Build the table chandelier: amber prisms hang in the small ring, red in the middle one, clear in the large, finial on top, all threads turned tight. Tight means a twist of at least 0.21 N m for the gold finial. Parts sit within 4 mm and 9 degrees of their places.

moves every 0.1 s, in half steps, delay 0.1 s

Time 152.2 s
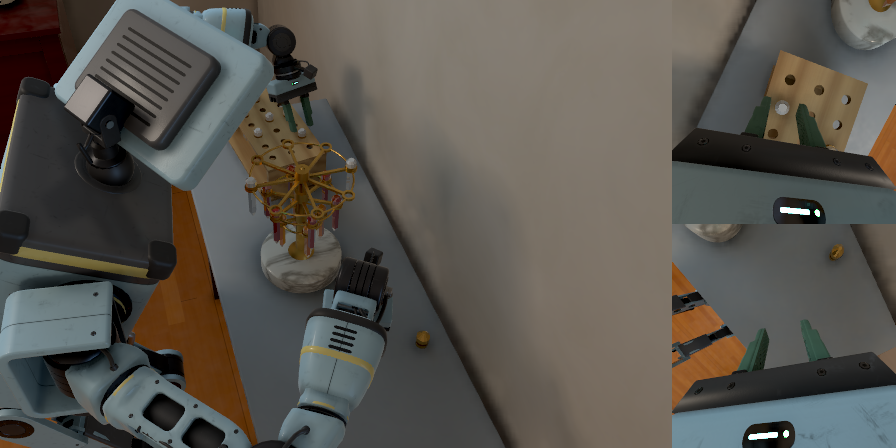C548 R515752417502597526600500493045e487711332 L486774578526588461417500445036e397709584

L500516500
hold
hold
L500498500500500500464
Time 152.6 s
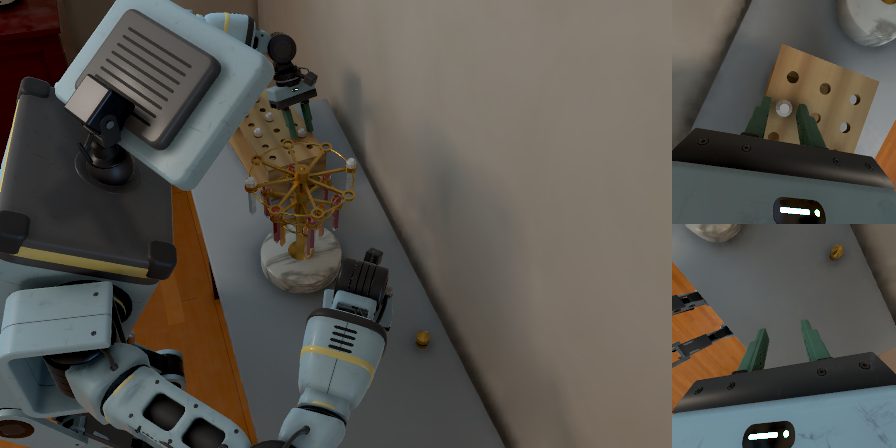C548 R515752417502597526600500493045e487711332 L486778578526588461417500445036e398710584

hold
L500500500
hold
L500496500
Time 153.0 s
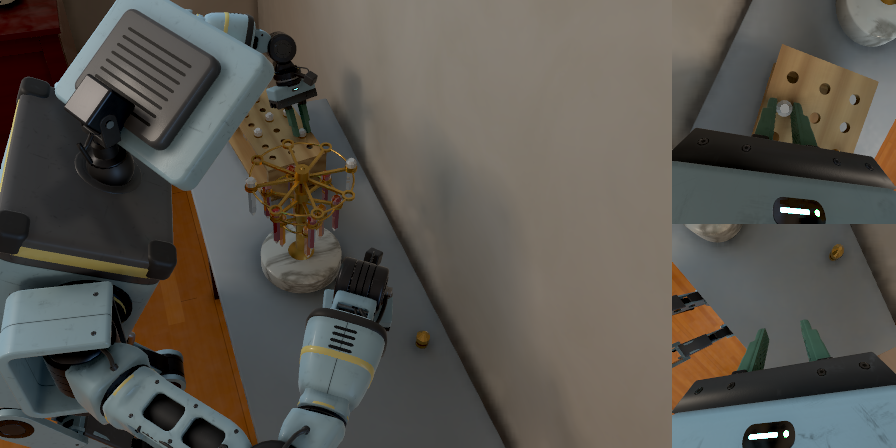C548 R515752417502597526600500493045e487711332 L486777578526588461417500445021e398710584

L501476498
L501450498
L500422500
L500402500
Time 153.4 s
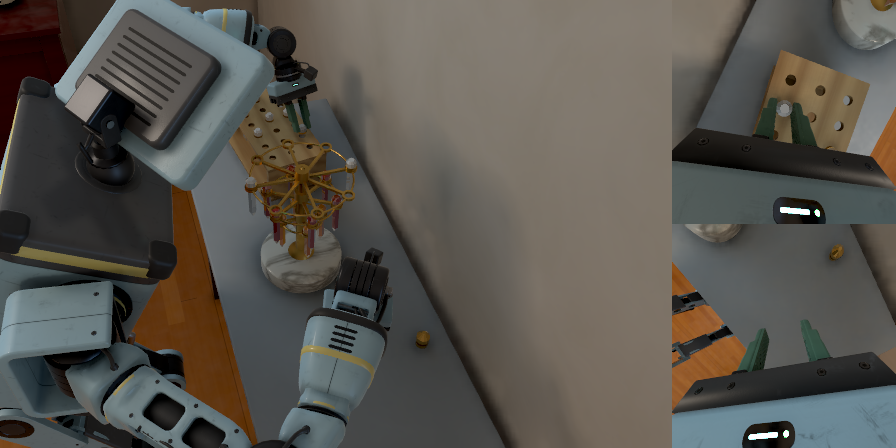C548 R515752417502597526600500493045e487712332 L486772578526588461417500445020e397709584

L502392492
L506394481
L508404459498500499500
L510414438
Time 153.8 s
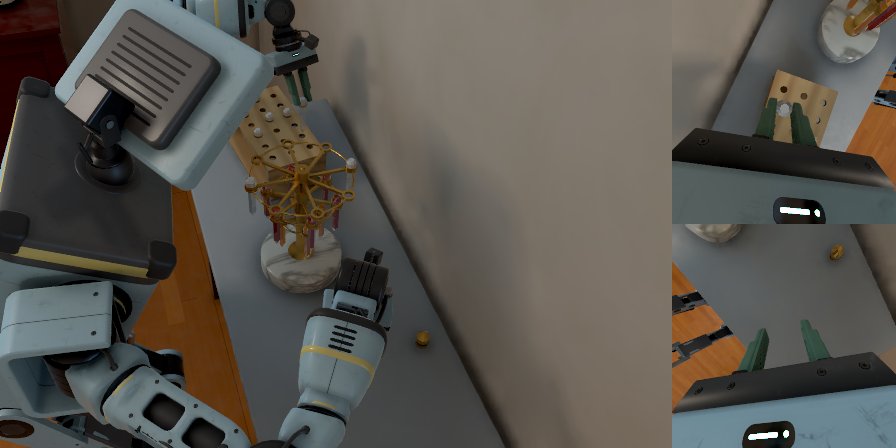C548 R515752417502597526600500493045e487711332 L486749576526589462417500445020e396705584

L511420426
L514422423
L514424423
L513424420
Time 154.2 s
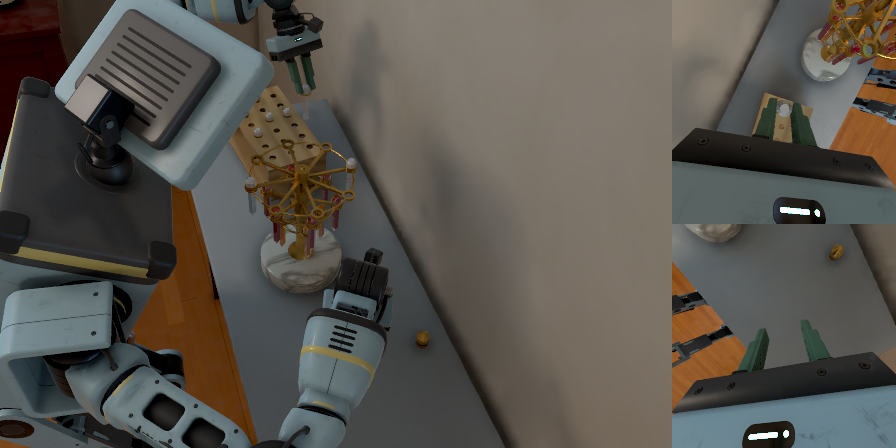C548 R515752417502597526600500493045e487712332 L489731561526588461417500444020e398699583

L513424420e534466489
L515428419e539466487
L521440414
L525450407
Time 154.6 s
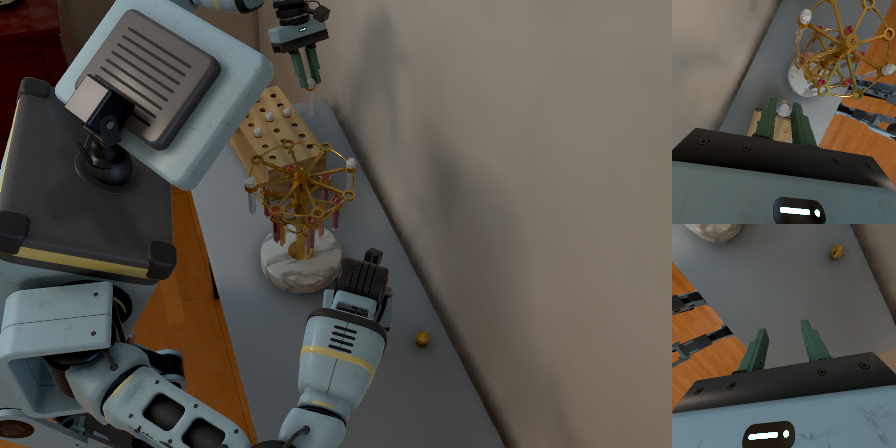C548 R515752417502597526600500493045e487712332 L491714544526589461417500444021e406692581

L531466401
L536482400
L540492399e560468467
L542498400
